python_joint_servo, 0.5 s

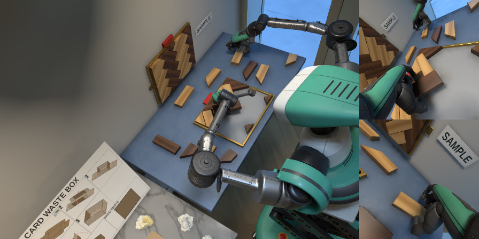R joints 131 69 -117 82 100 -48 -2, 648 -421 830, 0 0 -100, 98 20 0, 29, tips 16 16 107, 16 77 107, 6 43 74, -10 41 66, -21 39 60. L joints 124 27 -102 108 79 -53 44, 517 -70 847, -1 0 -100, -71 70 1, 22, tips 17 -21 107, 18 -72 108, 6 -45 63, -10 -42 56, -22 -42 51. Torso joints 113. Base. Camera 62 665 1990, 43 -41 -81, -81 -57 -14
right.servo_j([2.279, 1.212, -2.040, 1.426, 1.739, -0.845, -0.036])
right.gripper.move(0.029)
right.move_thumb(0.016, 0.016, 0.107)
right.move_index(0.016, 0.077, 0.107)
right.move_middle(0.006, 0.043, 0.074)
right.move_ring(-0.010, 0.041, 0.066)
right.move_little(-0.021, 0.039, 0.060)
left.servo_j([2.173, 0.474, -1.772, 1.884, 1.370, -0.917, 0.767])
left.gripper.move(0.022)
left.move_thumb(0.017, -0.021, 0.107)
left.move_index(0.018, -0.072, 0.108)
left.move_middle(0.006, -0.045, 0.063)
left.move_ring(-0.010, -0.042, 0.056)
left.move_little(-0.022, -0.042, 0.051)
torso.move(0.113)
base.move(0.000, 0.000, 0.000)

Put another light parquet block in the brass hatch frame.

right.servo_j([2.246, 1.220, -2.044, 1.441, 1.724, -0.807, -0.027])
right.gripper.move(0.030)
right.move_thumb(0.015, 0.016, 0.107)
right.move_little(-0.021, 0.039, 0.059)
left.servo_j([2.129, 0.476, -1.792, 1.883, 1.310, -0.881, 0.798])
left.gripper.move(0.007)
left.move_thumb(0.018, -0.038, 0.101)
left.move_index(0.020, -0.055, 0.101)
left.move_middle(0.006, -0.044, 0.063)
left.move_ring(-0.011, -0.042, 0.056)
